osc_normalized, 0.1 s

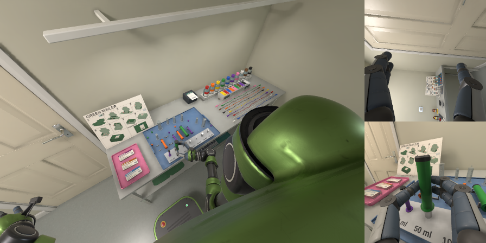R 449 -230 115, 92 38 2, 38 -92 -1, 19, tips 0 -18 145, 12 18 146, -12 18 146. L 467 483 388, 83 56 0, 0 0 -100, 126, tips 0 75 145, 12 -74 147, -12 -74 147. Base. Head -33 52. Camera 95 -41 899, 52 -34 -78, -55 -84 0

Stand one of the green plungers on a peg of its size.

[-0.001, -0.003, -0.047, 0.000, 0.000, 0.000, 0.94, 0.000, 0.000, 0.000, 0.000, 0.000, 0.000, 0.000, 0.000, 0.000, 0.000, 0.000, 0.000, 0.000, 0.000, 0.000, -1.00, 0.000, 0.000, 0.000, 0.000, 0.000, 0.000, 0.000, 0.000, 0.000, 0.000, 0.000, 0.000, 0.000, 0.000]
